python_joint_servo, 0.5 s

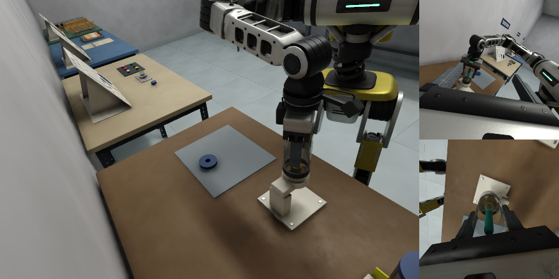R joints 100 17 -103 82 -79 81 -34, 482 -41 173, 0 1 -100, 99 12 0, 57. L joints 29 29 19 114 -64 93 -23, 380 196 384, 14 -99 -7, -98 -14 13, 110. Torso joints 422. Base. Camera 892 49 545, -62 -49 -61, -52 84 -15
right.servo_j([1.747, 0.292, -1.805, 1.437, -1.376, 1.408, -0.586])
right.gripper.move(0.057)
left.servo_j([0.508, 0.512, 0.331, 1.994, -1.125, 1.618, -0.403])
left.gripper.move(0.110)
torso.move(0.422)
base.move(0.000, 0.000, 0.000)

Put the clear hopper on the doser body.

right.servo_j([1.765, 0.280, -1.858, 1.428, -1.341, 1.369, -0.034])
right.gripper.move(0.047)
left.servo_j([0.509, 0.512, 0.330, 1.993, -1.126, 1.617, -0.403])
